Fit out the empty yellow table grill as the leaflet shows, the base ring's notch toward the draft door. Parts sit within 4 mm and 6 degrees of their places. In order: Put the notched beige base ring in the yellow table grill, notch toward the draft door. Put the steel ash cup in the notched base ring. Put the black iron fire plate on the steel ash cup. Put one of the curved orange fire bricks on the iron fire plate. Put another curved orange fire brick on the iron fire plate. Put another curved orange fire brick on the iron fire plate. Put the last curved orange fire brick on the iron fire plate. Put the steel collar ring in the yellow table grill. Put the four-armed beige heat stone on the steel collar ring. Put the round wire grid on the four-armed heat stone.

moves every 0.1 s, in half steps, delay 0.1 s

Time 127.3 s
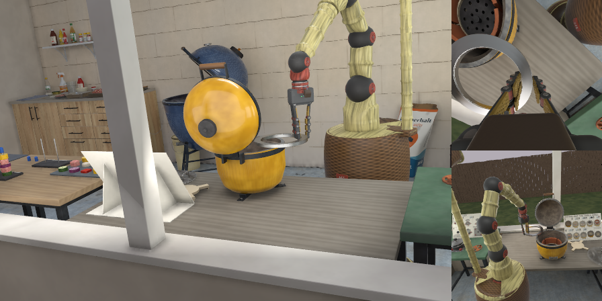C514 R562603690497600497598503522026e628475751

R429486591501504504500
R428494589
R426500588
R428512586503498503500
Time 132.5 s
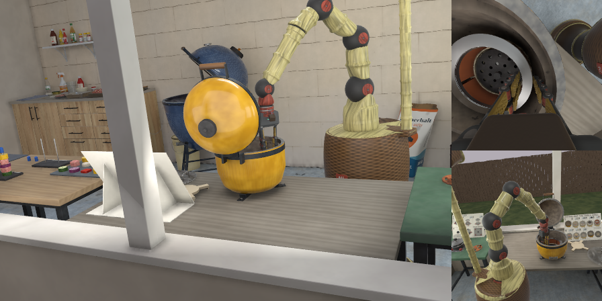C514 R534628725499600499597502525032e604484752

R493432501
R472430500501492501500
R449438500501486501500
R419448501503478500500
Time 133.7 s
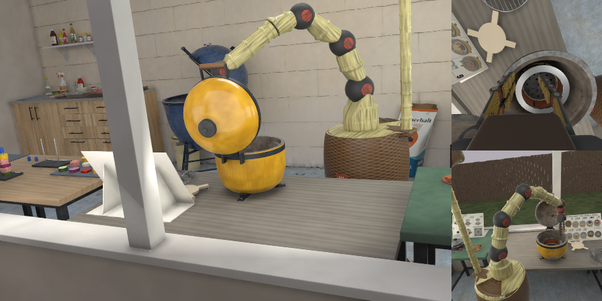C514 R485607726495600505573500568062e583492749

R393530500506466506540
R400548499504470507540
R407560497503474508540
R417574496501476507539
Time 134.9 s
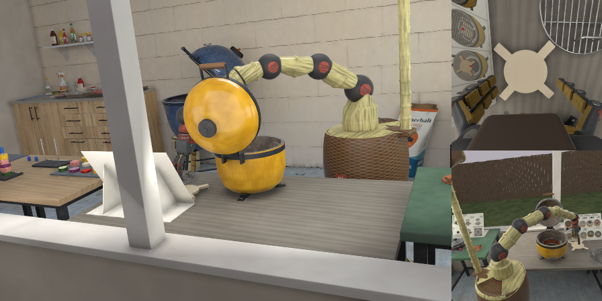C514 R439650725485599507538499593132e545541743

hold
hold
hold
hold
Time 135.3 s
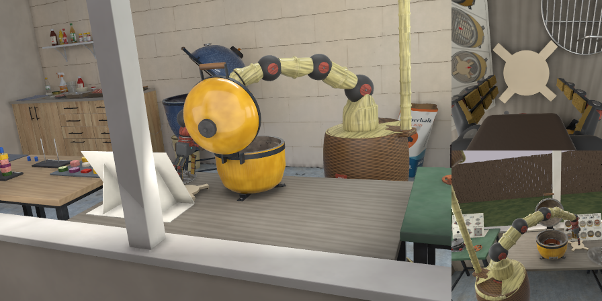C514 R439651725484599507538500592132e544541743

hold
R501504501496498501500
R499514504493498504500
R499526507489498506500
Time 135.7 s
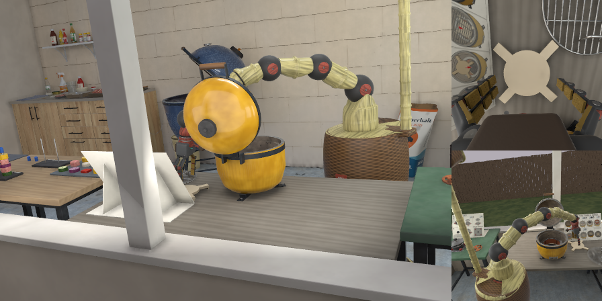C514 R438653725483598504537502593132e544542744

R499532507489498506500
R500530508489498506500
R500526506492500503500
R500522503496500501500
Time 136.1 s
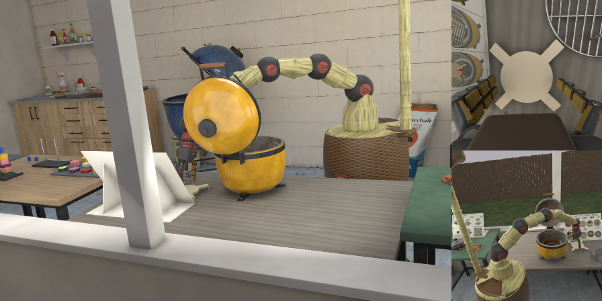C514 R438660727480598497536510593132e544543747

R497518497
R499510493
R499504490501500501500
R499502493504500499500
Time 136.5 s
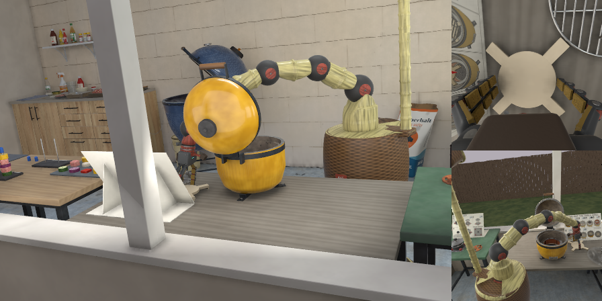C514 R436663725480598497536510593132e542547747

R500504497510502496500
R501504499511502497500
R503504500511502497500
R503502503508502497500
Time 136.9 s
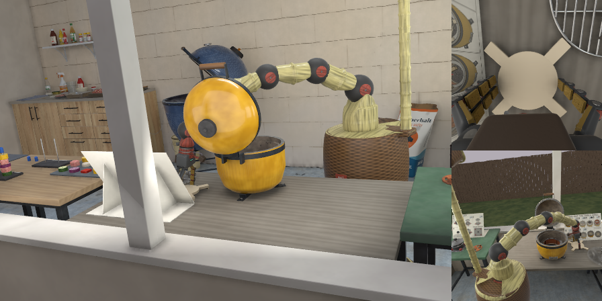C514 R436665725483598504537503593132e541551744

R503500503
hold
R504494501500500500500
hold
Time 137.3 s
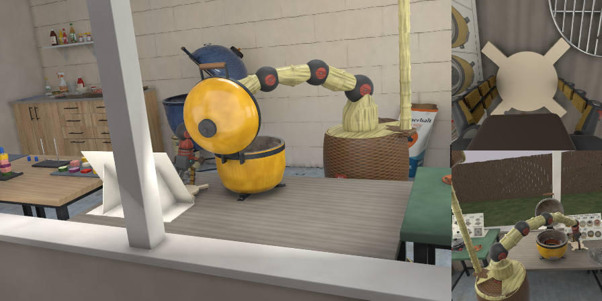C514 R436665725484599506538500593132e541552743

R503496500500500500460
R503498500500500500460
R503496500501500501460
hold
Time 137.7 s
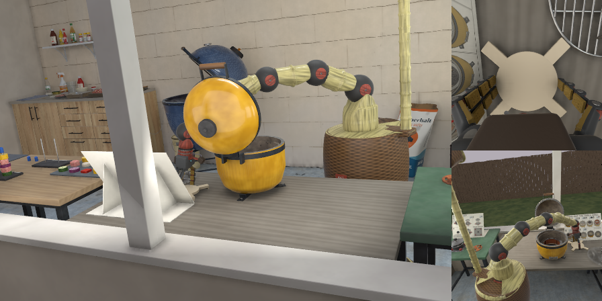C514 R436665726484599507538500593130e541553743

R504494499500500500460
R504496499500500500490
R503496500500500500490
R503496500500500500490
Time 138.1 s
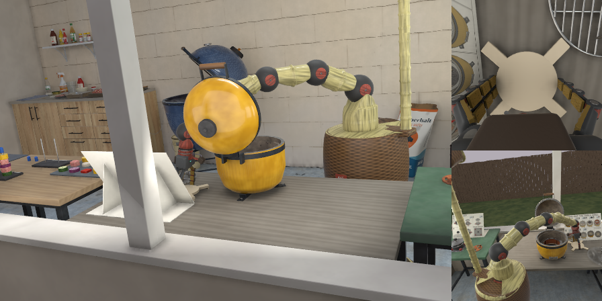C514 R436665726484598507538500593129e541553743

hold
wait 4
R507480499
R508460497
R511428497
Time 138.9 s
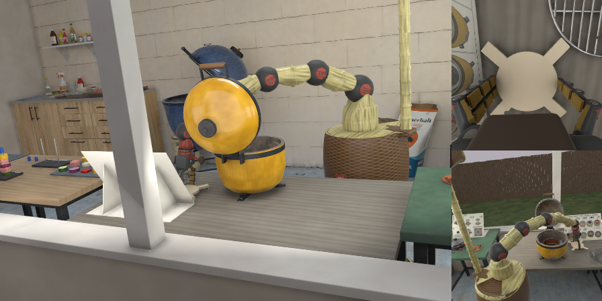C514 R437664725484599507538500593129e542550743

R517400497500496500500
R523384500501492499500
R525380503504490496500
R525380506506486494500
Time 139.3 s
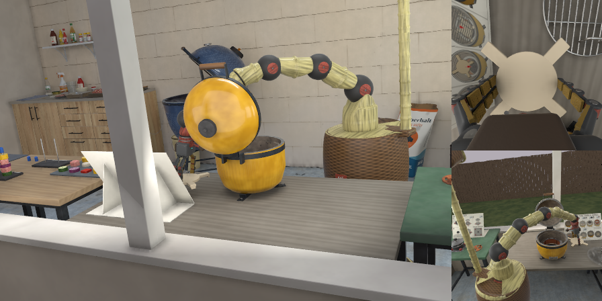C514 R440645725484598506534499594129e547535744

R528380506506484494500
R537382506504484496500
R548386506503486494500
R566396504
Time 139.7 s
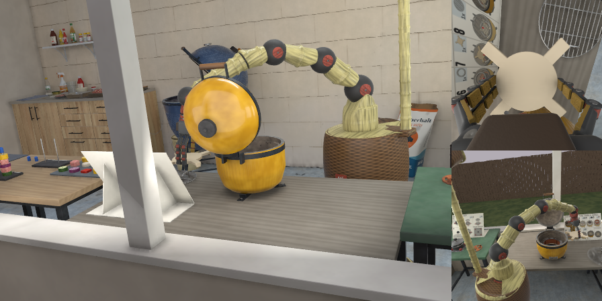C514 R446623726486599508523495597129e555519745

R583412499
R600436493500504500500
R610458489500510500500
R616476486499514501500
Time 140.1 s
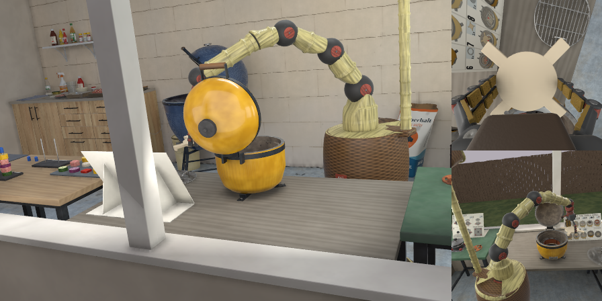C514 R461608726486599508522495597129e567505746

R617488484499514501500
R617496484497514500500
R617502484497514500500
R616508486497514500500
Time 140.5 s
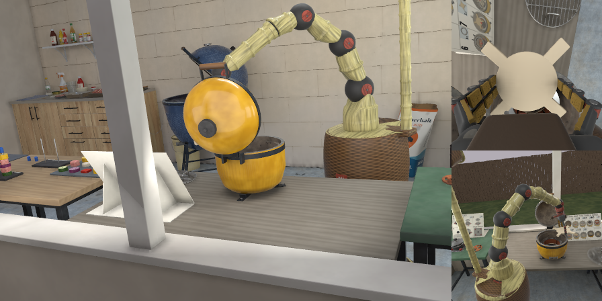C514 R484606723485599508532497595129e585491747

R612516484497514500500
R592526487497510500500
R569538493500506500500
R544554496499504499500
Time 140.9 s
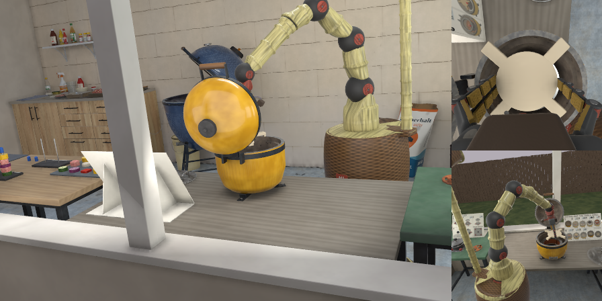C514 R508612720484598507541500591129e599485748

R525566497
R511560500
R506542503
R503516503
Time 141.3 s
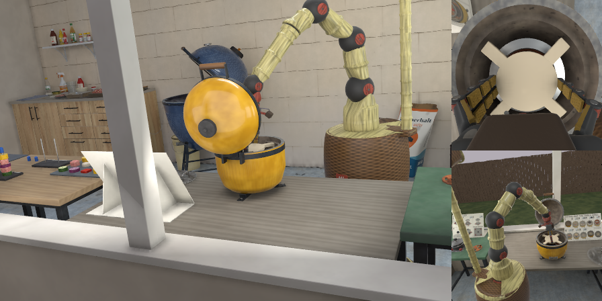C514 R512625719485599507542500591129e595489746

R504500501
hold
hold
hold
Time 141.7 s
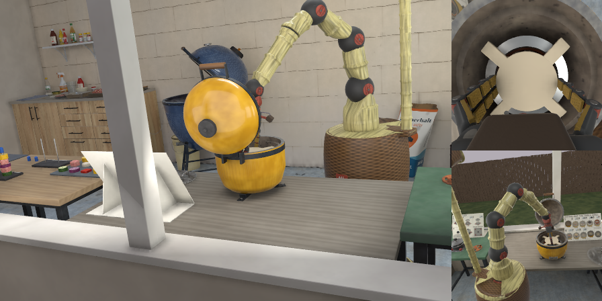C514 R513627719485599507542500591129e595489746

hold
R500494500
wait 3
R501496501
R501500501
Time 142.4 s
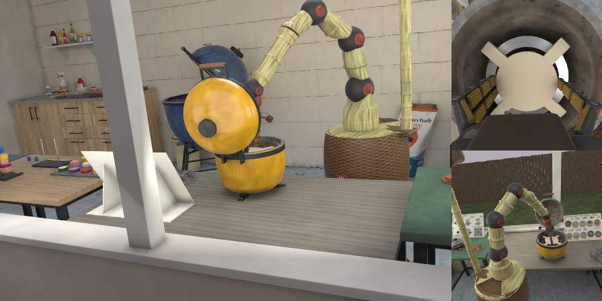C514 R512627719485599507542500591129e595489746

R503502500
R504504501
R504504501
R503504503
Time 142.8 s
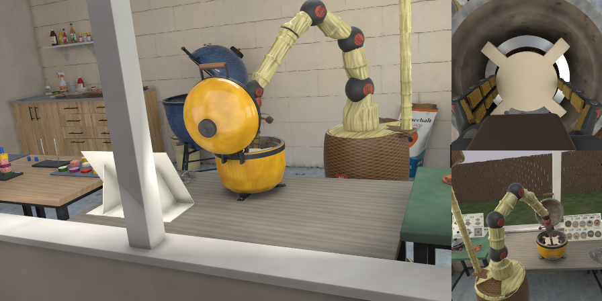C514 R512629719485599507542500591129e594490745

R501504501
R503504500
R503504500
R503504500
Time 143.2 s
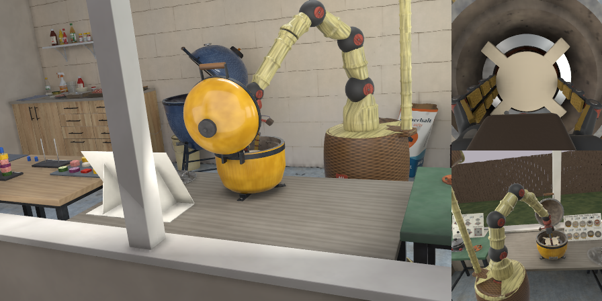C514 R512631719485599507542500591129e593491745

R503502500
hold
hold
R501494501
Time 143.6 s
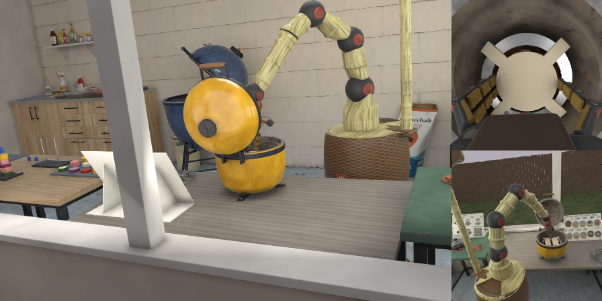C514 R512631719485599507542500591129e593491745

hold
hold
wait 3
R501498499500500500510
hold
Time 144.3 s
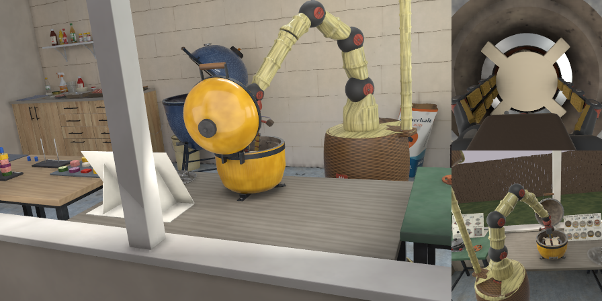C514 R512631719485599507542500591129e593491745

hold
hold
hold
R503496503
